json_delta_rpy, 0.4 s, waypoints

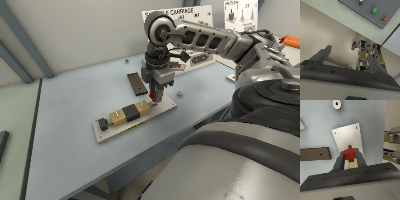R 304 -283 63, 0 0 -100, -97 25 0, 31. L 271 330 155, 1 1 -100, 0 -100 -1, 110. Base. Head -44 45. Camera 99 -57 345, 51 -49 -71, -69 -72 0

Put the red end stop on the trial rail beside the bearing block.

{"right": {"position": {"x": 0.4, "y": -1.3, "z": -19.4}, "grip": 0.19}, "left": {"position": {"x": 0.0, "y": -0.2, "z": 0.0}}, "base": {"forward": -0.1, "left": 0.0, "turn_left": 0.0}, "head": {"pan": 0.1, "tilt": 0.0}}
